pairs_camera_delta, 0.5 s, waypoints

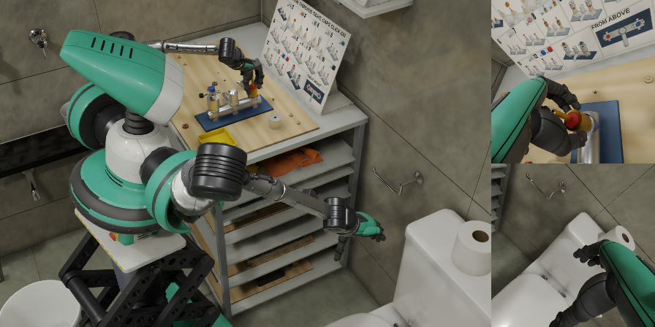R 272 203 1428, 3 74 67, 78 -44 45, 96, tips 15 -12 123, 21 106 124, 4 106 125, -13 107 122, -28 104 102. L 25 -260 1962, 5 75 66, -58 56 -59, 32, tips 15 -23 124, 24 -70 126, 6 -70 126, -10 -42 61, -22 -41 56. Base. Camera 2045, -4 -75 -67

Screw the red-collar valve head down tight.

R: position x=+0 y=+0 z=+0 | L: position x=-1 y=-2 z=+2 rotation rx=-2.8 ry=-44.3 rz=-38.6 thumb thumb_x=+0 thumb_y=+0 thumb_z=+0 index index_x=+0 index_y=+1 index_z=+0 ring ring_x=+0 ring_y=+0 ring_z=+3 little little_x=+1 little_y=+1 little_z=+2 | base forward=+0 left=+0 turn_left=+0.0
